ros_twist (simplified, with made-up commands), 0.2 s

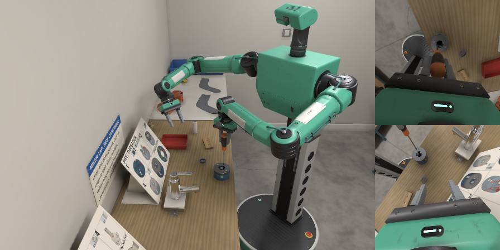R 523 -376 1123, 0 58 -81, 100 1 0, 60. L 412 -117 1087, 1 0 -100, 27 -96 0, 29. Base. Camera 1274 736 1899, -51 -69 -51, -79 61 -4

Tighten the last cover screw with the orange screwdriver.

right_twist: {linear: {x: 0.000, y: 0.000, z: 0.000}, angular: {x: 0.00, y: 0.00, z: 0.00}}
right_gripper: {position: 0.060}
left_twist: {linear: {x: -0.003, y: 0.051, z: -0.012}, angular: {x: -0.01, y: 0.00, z: 1.65}}
left_gripper: {position: 0.000}
cmd_vel: {linear: {x: 0.000, y: 0.000}, angular: {z: 0.00}}
